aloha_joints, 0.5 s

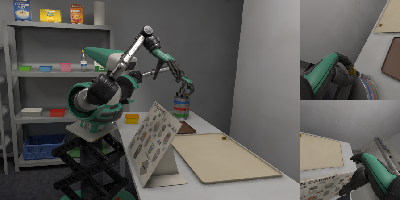R joints 130 37 -57 97 81 -115 55, 495 -136 1170, 0 0 -100, 100 0 0, 96, tips 15 -12 123, 21 106 124, 4 106 125, -13 107 122, -28 104 102. L joints 86 111 -57 82 109 -71 -23, 395 663 962, -1 0 -100, -100 -6 1, 24, tips 17 -29 124, 24 -67 125, 6 -68 125, -10 -40 63, -21 -39 57. Torso joints 126. Base. Camera 866 -1207 1312, -38 90 -21, 92 39 3
[1.502, 1.941, -0.990, 1.431, 1.910, -1.234, -0.407, 0.25, 0.017, -0.029, 0.124, 0.024, -0.067, 0.125, 0.006, -0.068, 0.125, -0.010, -0.040, 0.063, -0.021, -0.039, 0.057, 2.262, 0.652, -0.998, 1.699, 1.412, -2.007, 0.955, 1.00, 0.015, -0.012, 0.123, 0.021, 0.106, 0.124, 0.004, 0.106, 0.125, -0.013, 0.107, 0.122, -0.028, 0.104, 0.102, 0.126, 0.000, 0.000, 0.000]

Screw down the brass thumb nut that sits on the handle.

[1.190, 2.004, -0.774, 1.729, 1.315, -1.342, 1.019, 0.20, 0.015, -0.033, 0.124, 0.024, -0.067, 0.125, 0.006, -0.064, 0.125, -0.010, -0.040, 0.066, -0.021, -0.039, 0.060, 2.262, 0.651, -0.998, 1.698, 1.411, -2.007, 0.955, 1.00, 0.015, -0.012, 0.123, 0.021, 0.106, 0.124, 0.004, 0.106, 0.125, -0.013, 0.107, 0.122, -0.028, 0.104, 0.102, 0.127, 0.000, 0.000, -0.001]
